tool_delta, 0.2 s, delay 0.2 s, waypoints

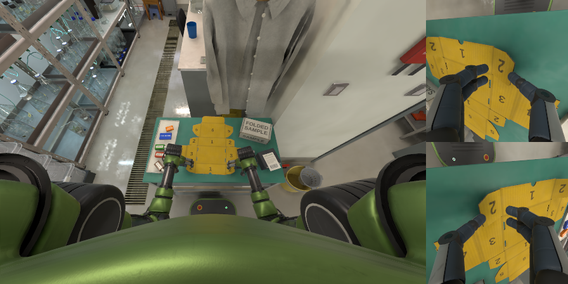R 128 911 276, -45 89 2, -89 -45 5, 35, tips 0 -29 146, 12 23 147, -12 23 147. L -162 911 290, 46 89 -2, -89 46 4, 34, tips 0 28 146, 12 -23 146, -12 -23 146. Base. Head 0 63. Camera 967, 0 89 45, 100 0 0

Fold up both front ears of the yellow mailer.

R500555492515500500492t500507499i500500499m500500499 L500446494484500500494t500493499i500500501m500500501 B500499500 E500500
